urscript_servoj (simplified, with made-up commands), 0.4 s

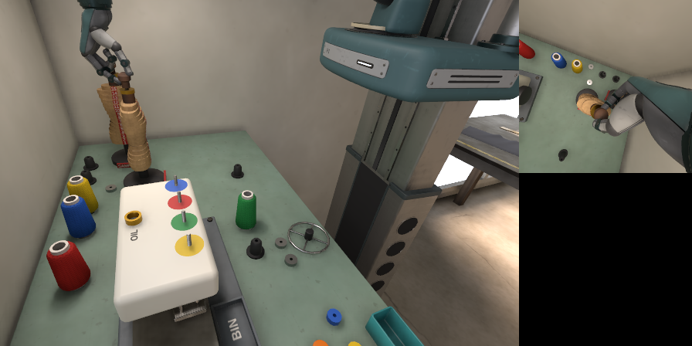R joints 22 53 74 54 -2, 587 -200 310, -57 20 -80, 75 -27 -61, 11, tips 16 28 124, 15 65 125, 7 44 63. Torso joints 867. Base. Camera 465 510 478, -27 -79 -54, -96 28 7
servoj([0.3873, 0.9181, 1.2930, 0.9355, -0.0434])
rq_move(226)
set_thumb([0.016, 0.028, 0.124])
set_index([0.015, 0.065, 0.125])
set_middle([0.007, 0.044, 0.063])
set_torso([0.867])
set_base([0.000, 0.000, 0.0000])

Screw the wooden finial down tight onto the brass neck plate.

servoj([0.4311, 0.8442, 1.4378, 0.8588, 0.8248])
rq_move(255)
set_thumb([0.016, 0.037, 0.122])
set_index([0.017, 0.055, 0.122])
set_base([0.000, 0.000, -0.0001])
